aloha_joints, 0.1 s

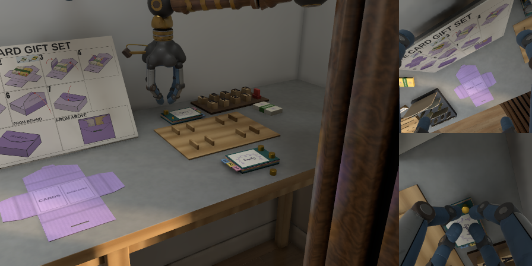R joints 18 76 -90 61 -103 83 -72, 840 -87 71, 1 0 -100, 42 -91 0, 23, tips 0 -21 179, 21 0 179, 0 21 179, -21 0 179. L joints -41 102 82 84 -98 -98 64, 774 241 405, 4 -2 -100, 32 -95 3, 195, tips 0 110 179, 110 0 179, 0 -110 179, -110 0 179. Torso joints 366. Camera -255 396 470, 80 -44 -40, -48 -87 0
[-0.711, 1.781, 1.437, 1.472, -1.719, -1.702, 1.115, 1.00, 0.000, 0.110, 0.179, 0.110, 0.000, 0.179, 0.000, -0.110, 0.179, -0.110, 0.000, 0.179, 0.316, 1.328, -1.571, 1.058, -1.793, 1.446, -1.252, 0.12, 0.000, -0.021, 0.179, 0.021, 0.000, 0.179, 0.000, 0.021, 0.179, -0.021, 0.000, 0.179, 0.366]

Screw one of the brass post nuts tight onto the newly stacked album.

[-0.711, 1.781, 1.437, 1.472, -1.719, -1.702, 1.115, 1.00, 0.000, 0.110, 0.179, 0.110, 0.000, 0.179, 0.000, -0.110, 0.179, -0.110, 0.000, 0.179, 0.315, 1.330, -1.582, 1.053, -1.783, 1.436, -1.419, 0.11, 0.000, -0.019, 0.179, 0.019, 0.000, 0.179, 0.000, 0.019, 0.179, -0.019, 0.000, 0.179, 0.366]
